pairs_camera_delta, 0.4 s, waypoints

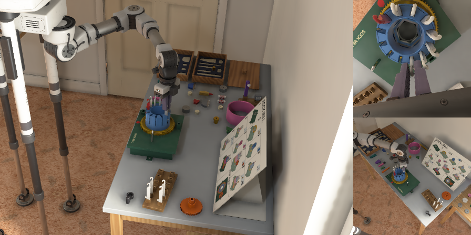R -42 -46 1916, -5 81 59, 63 -43 64, 10. Base. Camera 1272, 5 -80 -59

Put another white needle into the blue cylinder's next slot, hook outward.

position x=-1 y=-17 z=-43 rotation rx=-0.6 ry=+8.6 rz=+6.3 grip=+1 | base forward=+0 left=+0 turn_left=+0.0
